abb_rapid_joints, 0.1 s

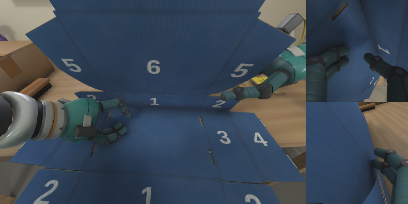R joints 28 56 -26 100 -62 62 -155, 411 -151 887, 2 90 -44, 98 -9 -15, 59, tips 0 -39 145, 12 39 147, -12 34 146. L joints 32 54 -59 123 -162 43 39, 397 79 783, 53 -52 -67, 48 -46 75, 26, tips 0 21 145, 12 -21 147, -12 -22 147. Torso joints 477. Base. Head 0 42. Camera 190 0 1037, 74 0 -67, 0 -100 0
T_ROB_R: MoveAbsJ [28.0,56.4,-25.8,100.1,-62.0,61.9,-154.8], vmax, fine, tool0;
T_ROB_R: g_MoveTo 58.7;
T_ROB_R: Set_thumb [0.0,-39.5,145.4];
T_ROB_R: Set_index [11.5,38.6,146.6];
T_ROB_R: Set_middle [-11.5,34.1,145.7];
T_ROB_L: MoveAbsJ [32.2,53.5,-58.6,123.4,-162.5,43.0,38.6], vmax, fine, tool0;
T_ROB_L: g_MoveTo 25.6;
T_ROB_L: Set_thumb [0.0,21.3,145.3];
T_ROB_L: Set_index [11.5,-21.1,147.0];
T_ROB_L: Set_middle [-11.5,-21.9,147.1];
Set_torso [477.0];
Set_base [0.0,0.0,0.0];
Set_head [0.0,42.0];

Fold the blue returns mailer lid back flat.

T_ROB_R: MoveAbsJ [36.6,55.2,-29.6,93.8,-62.7,60.4,-138.5], vmax, fine, tool0;
T_ROB_R: g_MoveTo 57.6;
T_ROB_R: Set_thumb [0.0,-39.7,145.4];
T_ROB_R: Set_index [11.5,38.5,146.8];
T_ROB_R: Set_middle [-11.5,32.1,145.7];
T_ROB_L: MoveAbsJ [31.3,53.0,-58.5,121.9,-164.0,41.7,38.5], vmax, fine, tool0;
T_ROB_L: g_MoveTo 33.8;
T_ROB_L: Set_thumb [0.0,21.5,145.4];
T_ROB_L: Set_index [11.5,-28.1,147.7];
T_ROB_L: Set_middle [-11.5,-31.5,148.9];
Set_base [0.0,-0.1,0.0];
